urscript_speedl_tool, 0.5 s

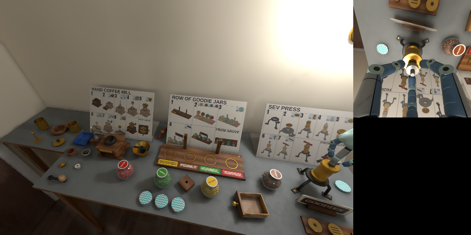R 625 498 340, 0 100 -1, -81 0 58, 37, tips 0 -26 146, 23 13 147, -23 13 147. Base. Camera 707, 0 64 77, 100 0 0

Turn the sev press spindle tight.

speedl(in_tool([0.000, 0.000, 0.000, 0.00, -0.01, -2.00]), a=5)
rq_move(210)
set_thumb([0.000, 0.011, 0.001])
set_index([-0.013, -0.007, 0.000])
set_middle([0.012, -0.007, 0.000])
set_base([0.000, 0.000, 0.000])
